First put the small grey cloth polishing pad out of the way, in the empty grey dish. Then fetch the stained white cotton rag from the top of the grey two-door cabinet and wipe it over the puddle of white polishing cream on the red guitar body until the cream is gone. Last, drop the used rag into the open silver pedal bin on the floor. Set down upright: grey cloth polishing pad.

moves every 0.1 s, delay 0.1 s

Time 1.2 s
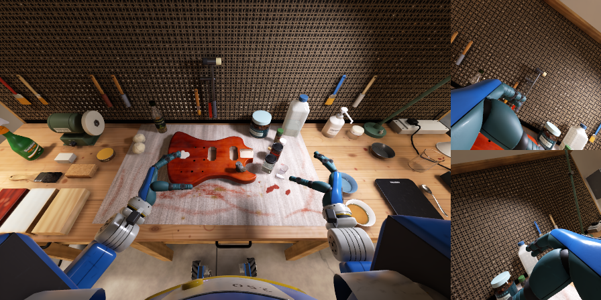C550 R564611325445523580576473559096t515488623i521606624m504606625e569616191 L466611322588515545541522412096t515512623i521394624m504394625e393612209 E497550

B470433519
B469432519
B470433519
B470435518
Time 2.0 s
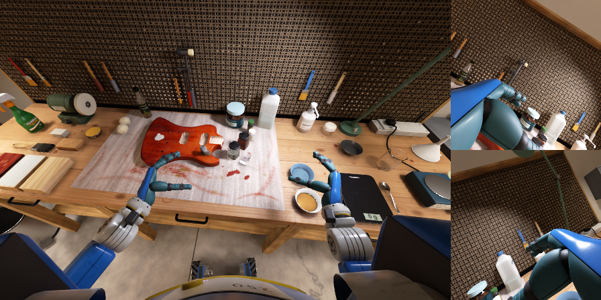C550 R562611325445523580576473559096t515488623i521606624m504606625e566616191 L465611322588515545541522412096t515512623i521394624m504394625e391611209 E497550

B480457512
B483464510
B486471508
B490479507
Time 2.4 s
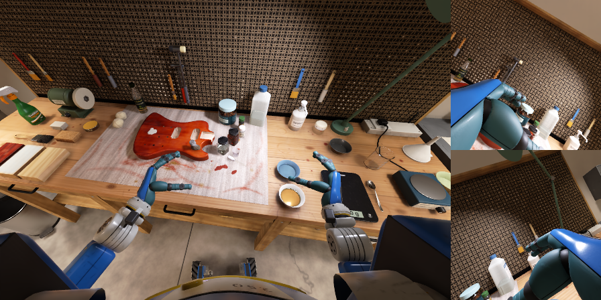C550 R562612325445523580576473559096t515488623i521606624m504606625e567616191 L464611322588515545541522412096t515512623i521394624m504394625e391611208 E497550

B494487504
L496500501 B498494502
hold
hold
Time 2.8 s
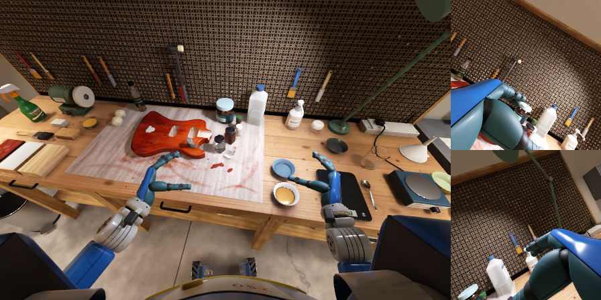C550 R561612325445523580576473559096t515488623i521606624m504606625e568616191 L464611322588515545541522412096t515512623i521394624m504394625e393611207 E497550

hold
hold
hold
hold
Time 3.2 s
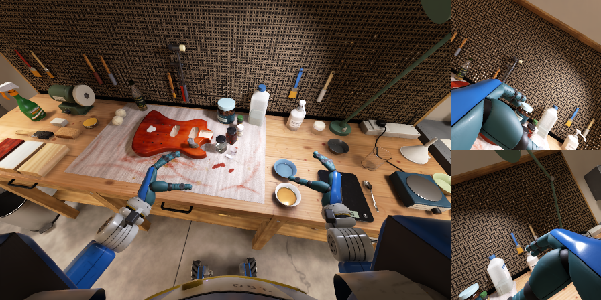C550 R563611325445523580576473559096t515488623i521606624m504606625e571616190 L465611322588515545541522412096t515512623i521394624m504394625e395611206 E497550

hold
hold
hold
hold
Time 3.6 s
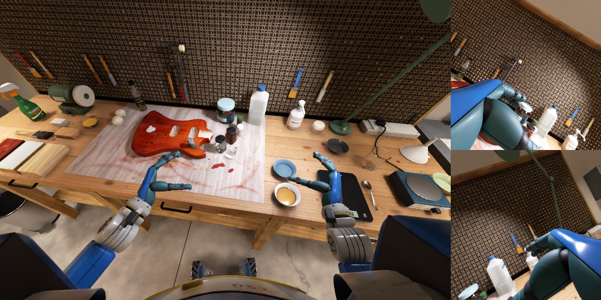C550 R562612325445523580576473559096t515488623i521606624m504606625e570616190 L465611322588515545541522412096t515512623i521394624m504394625e395611206 E497550

R495500503499499500500t500505501i500495501m500494500
R489502507498498499500t500512501i500488501m500488500
R478504514497496498500i500486501m500488500
R468507521495494497500t500513500i500489500m500488500
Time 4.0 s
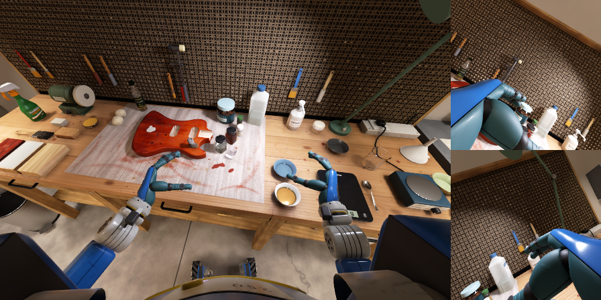C550 R560612327444525579575473561086t515496624i521596626m504598625e570617192 L465611322588515545541522412096t515512623i521394624m504394625e395611207 E497550

R459509527494493497500t500512500i500489500m500488500
R455510530493492497500t500513500i500489500m500488500
R453510531493492496500t500504500i500499500m500499500
R452510531493491496500t501514499i500493499m500496499e503517548
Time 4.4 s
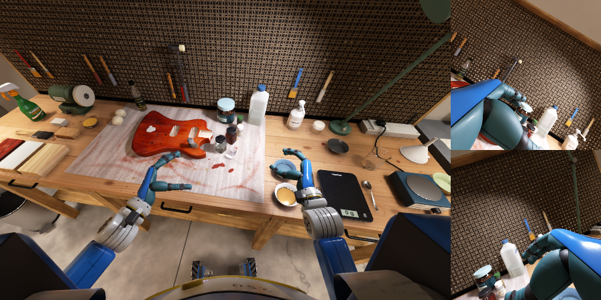C550 R544616337438533571567476570057t515511624i521582626m504584625e569624203 L465611322588515545541522412096t515512623i521394624m504394625e395611206 E497550

R452510530493491496500t500502500i500498500m500498500e506514550
R453510530493491496500t501513499i500489499m500493499e511511554
R454510530492492496500t499497500i500499500m500497500e507508556
R454511531492492496500i500501500e501506557
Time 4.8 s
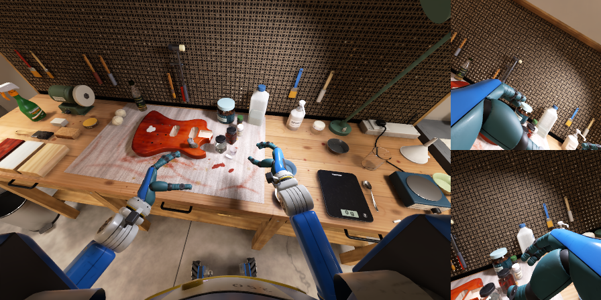C550 R525621349433543560557479579043t516520624i521576625m504580625e570630222 L465611322588515545541522412096t515512623i521394624m504394625e395611206 E497550

R453510530493491497500e495503555
R452510530493491497500e498499558
R452509530493491497500t500499500e496495560
R454510530493492496500e492492559
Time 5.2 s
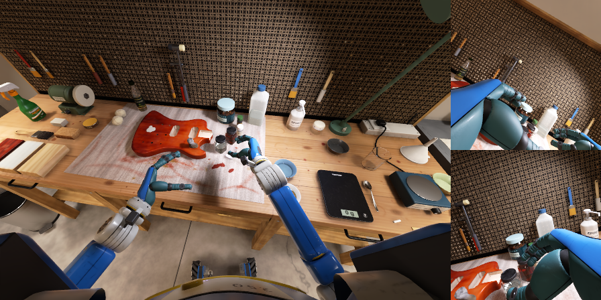C550 R506626360429551548547485587050t515514624i521579625m504580625e570631244 L465611322588515545541522412096t515512623i521394624m504394625e395611206 E497550

R453510530493492496500e492487560
R453510530493492496500e489483559
R453509530493491496500e488478560
R453510530493491497500e484474558
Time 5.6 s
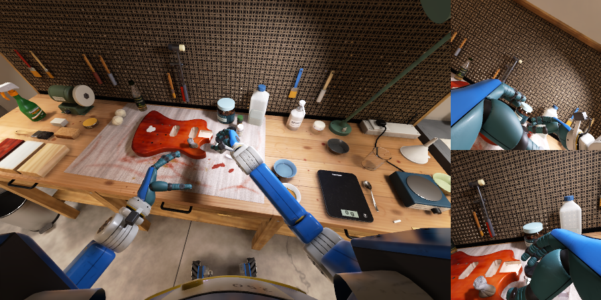C550 R485632374427560532535492593050t515514624i521579625m504580625e565625273 L465611322588515545541522412096t515512623i521394624m504394625e395611206 E497550

R456509528493492497500e483472554
R461508524494493497500e484470549
R471505517495495498500e490472539
R483502511497497499500e496477528
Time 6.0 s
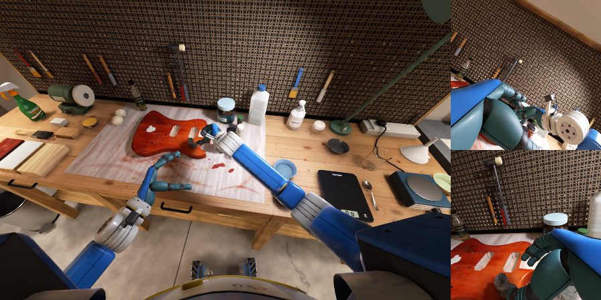C550 R471635382427565521526498596050t515514624i521579625m504580625e560616288 L465611322588515545541522412096t515512623i521394624m504394625e395611206 E497550

R493500505e499487515
R499499501500499500500e499495506
Re500499501
hold
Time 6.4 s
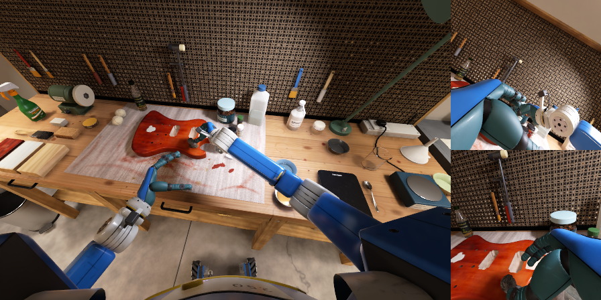C550 R467636385427566518524500597050t515514624i521579625m504580625e559610296 L465611322588515545541522412096t515512623i521394624m504394625e395611206 E497550

hold
R501498499
hold
R502497498
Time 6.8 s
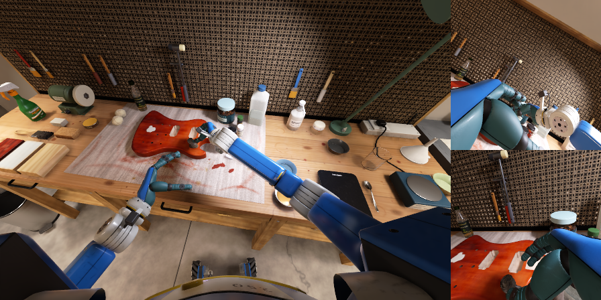C550 R468636384427566518524500597050t515514624i521579625m504580625e559610296 L465611322588515545541522412096t515512623i521394624m504394625e395611206 E497550

R502496498
hold
hold
hold
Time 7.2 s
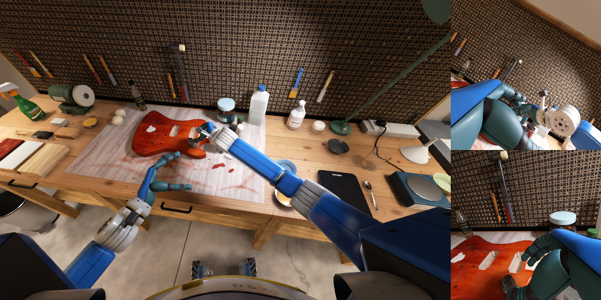C550 R468636384427566518524500597050t515514624i521579625m504580625e560610296 L465611322588515545541522412096t515512623i521394624m504394625e395611206 E497550

R498503500
R495508501
R489515502
R486518504500501500500
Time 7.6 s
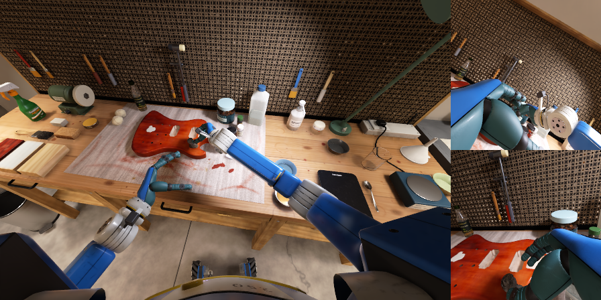C550 R466638385427566518524500597050t515514624i521579625m504580625e558611296 L465611322588515545541522412096t515512623i521394624m504394625e395611206 E497550

R484521505
R484521505
R487517503
R491512502
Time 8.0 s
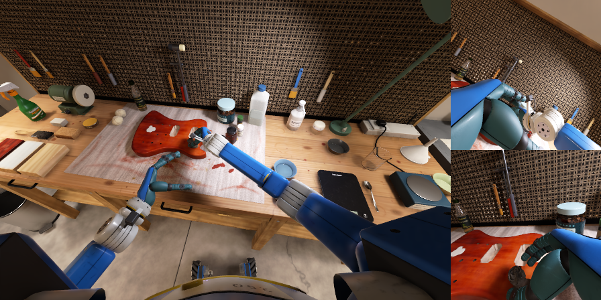C550 R460647387427566519525500597050t515514624i521579625m504580625e550610295 L465611322588515545541522412096t515512623i521394624m504394625e395611206 E497550

hold
R500501500
hold
hold
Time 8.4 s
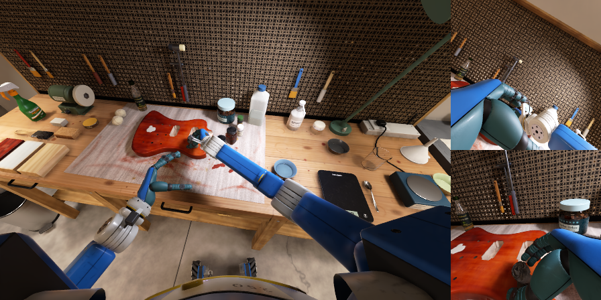C550 R458649388427566519525500597050t515514624i521579625m504580625e546610296 L465611322588515545541522412096t515512623i521394624m504394625e395611206 E497550

hold
Rt500512500i500488500m500489500
hold
Rt500511500i500488500m500489500
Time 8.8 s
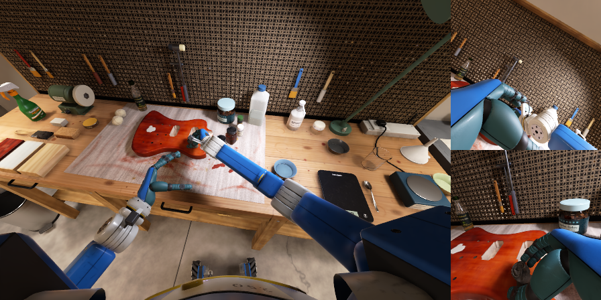C550 R458649388427566519525500597039t515520624i521573626m504574625e546610296 L465611322588515545541522412096t515512623i521394624m504394625e395611206 E497550

Rt500510500m500490500
Ri500495500m500496500
Rt500503500i500495500m500495500
Ri500498500m500499500
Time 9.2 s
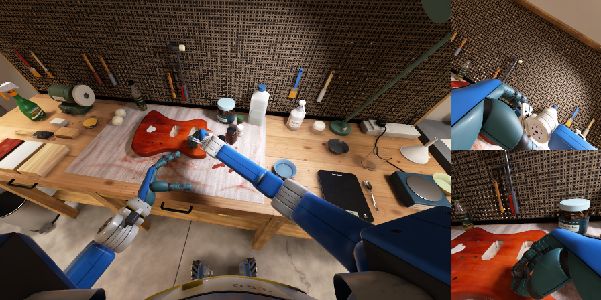C550 R458649388427566519525500597020t515529625i521565626m504565625e546610296 L465611322588515545541522412096t515512623i521394624m504394625e395611206 E497550

Rt501512496i500491497m500495498
Rt502523492i499485495m500492497
Rt503523492i499485495m500491497
Rt502516494i499490496m500494498
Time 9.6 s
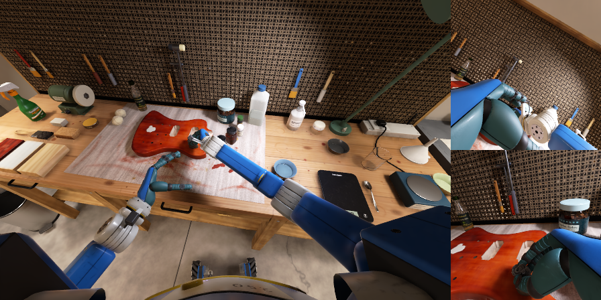C550 R458649388427566519525500597006t515538622i521558624m504561624e546610296 L465611322588515545541522412096t515512623i521394624m504394625e395611206 E497550

Rt502511496i500492497
Rt501508498i500493498m500497499
Rt501506499i500495499
Rt501504499i499496499m500498500
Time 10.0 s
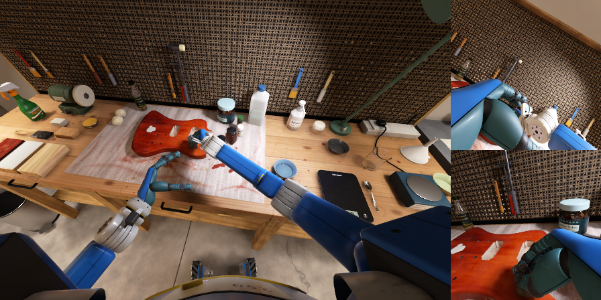C550 R458649388427566519525500597005t515538622i521558624m504559624e546610295 L465611322588515545541522412096t515512623i521394624m504394625e395611206 E497550

Rt501503499i499497499
Rt500502500i500498500
Rt500501500i500499500m501498500
Rt500501500m501499500
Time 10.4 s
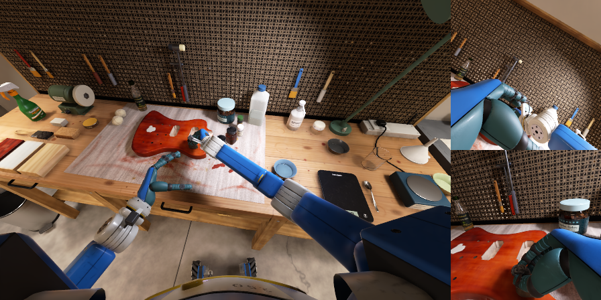C550 R458649388427566519525500597009t515535624i521559625m504560625e546610296 L465611322588515545541522412096t515512623i521394624m504394625e395611206 E497550

Rt500501500
R501495499i500499500
R501490499t500502500
R501481499
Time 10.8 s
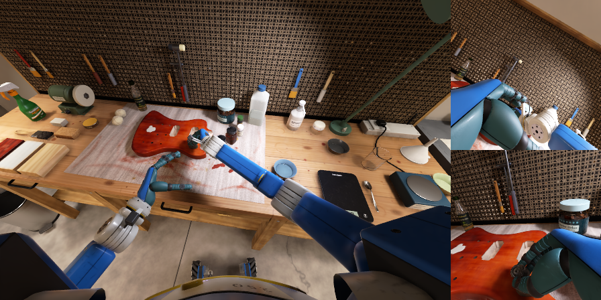C550 R458648388427566519525500597013t515532625i521560626m505560625e546610296 L465611322588515545541522412096t515512623i521394624m504394625e395611206 E497550

R501472499e507495506
R501470499e508494507
R501475498e506495506
R501484498t500503499e503497504
